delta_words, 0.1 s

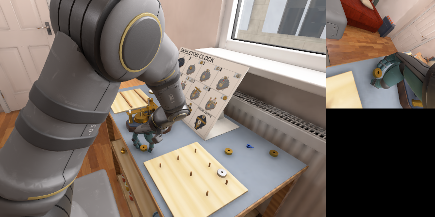R -63 416 451, 0 100 0, -85 0 52, 36, tips 12 16 104, 20 64 105, 6 64 105. Base. Camera 428, 0 50 87, 100 -1 0

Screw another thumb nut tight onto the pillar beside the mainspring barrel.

R left 1 up 1 near 2 tipaway 0 open 1t500500500i500500500m500500500
